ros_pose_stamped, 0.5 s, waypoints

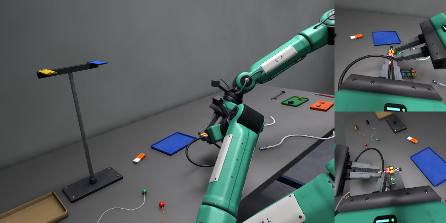R 635 109 966, 14 70 -70, 98 -19 1, 24. L 598 138 960, 80 -16 -57, -19 -98 0, 10. Camera 17 700 1351, 78 -53 -33, -58 -81 -9
right_pose: {position: {x: 0.6354, y: 0.1086, z: 0.9663}, orientation: {x: -0.711, y: -0.589, z: -0.299, w: 0.242}}
right_gripper: {position: 0.0237}
left_pose: {position: {x: 0.5982, y: 0.1379, z: 0.9604}, orientation: {x: 0.882, y: -0.086, z: 0.460, w: 0.047}}
left_gripper: {position: 0.0104}

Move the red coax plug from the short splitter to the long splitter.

right_pose: {position: {x: 0.6396, y: 0.1075, z: 0.9676}, orientation: {x: -0.716, y: -0.583, z: -0.303, w: 0.237}}
right_gripper: {position: 0.0002}
left_pose: {position: {x: 0.5949, y: 0.1390, z: 0.9608}, orientation: {x: 0.882, y: -0.084, z: 0.461, w: 0.048}}
left_gripper: {position: 0.0003}
